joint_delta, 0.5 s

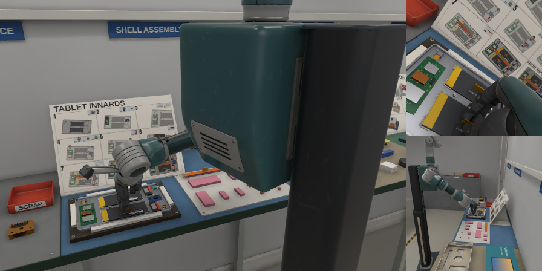R joints 54 11 -94 100 15 -99 107, 456 88 32, 5 0 -100, 95 -30 5, 1, tips 15 37 124, 24 52 126, 6 53 125, -10 43 56, -22 41 51. Torso joints 760. Base. Camera -290 382 530, 74 -57 -35, -61 -79 0

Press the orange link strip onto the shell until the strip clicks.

R500500500499500501500512t500496500i500509500m500507500r500497507l501498507 B500500500
